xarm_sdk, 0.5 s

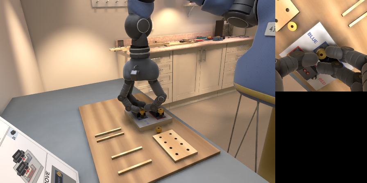R 573 -149 55, 0 0 -100, 80 -60 1, 3, tips 0 -17 158, 15 16 161, -15 2 155. Camera 749 333 319, -30 -89 -36, -94 34 -6
arm.set_servo_cartesian([572.8, -149.3, 55.2, 179.7, 0.0, 52.9])
arm.set_gripper_position(19)
arm.move_thumb(0.0, -16.7, 158.4)
arm.move_index(15.2, 16.1, 160.8)
arm.move_middle(-15.2, 2.4, 155.2)

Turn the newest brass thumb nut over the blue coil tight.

arm.set_servo_cartesian([570.7, -144.1, 54.5, 179.7, -0.2, -0.9])
arm.set_gripper_position(0)
arm.move_thumb(0.0, -1.8, 150.3)
arm.move_index(15.2, 0.7, 152.8)
arm.move_middle(-15.2, -0.9, 154.1)
